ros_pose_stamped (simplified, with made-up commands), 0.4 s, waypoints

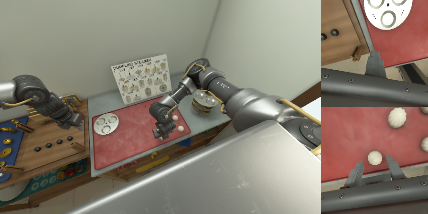R 375 -139 62, 21 0 -98, -1 -100 0, 52. L 521 267 187, 0 0 -100, -50 -87 0, 0. Base. Head -22 54. Camera 118 -28 746, 54 -22 -81, -37 -93 0
right_pose: {position: {x: 0.3751, y: -0.1393, z: 0.0624}, orientation: {x: 0.995, y: -0.005, z: 0.104, w: 0.001}}
right_gripper: {position: 0.0525}
left_pose: {position: {x: 0.5209, y: 0.2665, z: 0.1872}, orientation: {x: 0.966, y: -0.259, z: -0.001, w: 0.002}}
left_gripper: {position: 0.0000}
base: {forward: 0.0000, left: 0.0000, turn_left: 0.000}
head: {pan: -0.382, tilt: 0.948}

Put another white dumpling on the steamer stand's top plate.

right_pose: {position: {x: 0.3783, y: -0.1392, z: 0.0270}, orientation: {x: 0.995, y: 0.000, z: 0.104, w: 0.001}}
left_pose: {position: {x: 0.5208, y: 0.2673, z: 0.1870}, orientation: {x: 0.966, y: -0.259, z: -0.001, w: 0.002}}
left_gripper: {position: 0.0005}
base: {forward: -0.0002, left: -0.0001, turn_left: 0.000}
head: {pan: -0.383, tilt: 0.948}
